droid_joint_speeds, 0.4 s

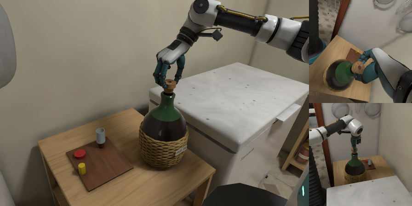R joints 10 86 103 115 -75 -53, 403 -433 333, 1 -1 -100, 44 90 0, 38, tips 15 19 124, 23 72 125, 6 71 125, -10 42 56, -22 42 51. Torso joints 348. Base. Camera 146 148 608, 41 -77 -49, -86 -50 7

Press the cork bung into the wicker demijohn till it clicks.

[-0.07, 0.00, 0.00, 0.00, 0.06, -0.04, 0.75, 0.000, 0.000, 0.000, 0.000, 0.000, 0.000, 0.000, 0.000, 0.000, 0.000, 0.000, 0.000, 0.000, 0.000, 0.000, 0.000, 0.000, 0.000, 0.000]
